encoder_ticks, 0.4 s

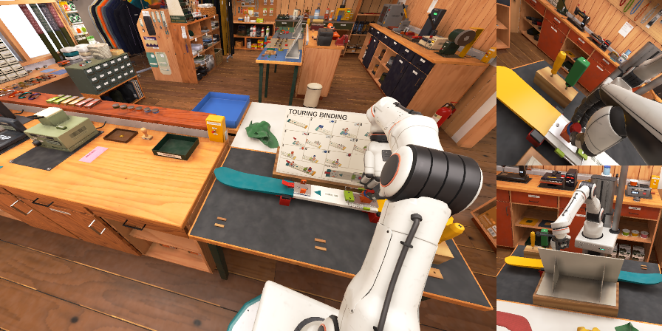R joints 4 38 68 -67 139 106, 594 -112 138, 1 -2 -100, -96 -28 0, 18, tips 20 45 176, 34 84 177, 8 85 177, -14 60 80, -31 59 72. Torso joints 472. Base. Camera 19 186 700, 66 25 -70, 36 -93 0
2098,2479,2822,1287,3628,3259,18,20,45,176,34,84,177,8,85,177,-14,60,80,-31,59,72,472,0,0,2048

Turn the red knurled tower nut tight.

2201,2528,2741,1487,3719,3607,3,23,60,172,32,79,176,8,81,175,-14,60,79,-31,59,72,472,0,0,2048
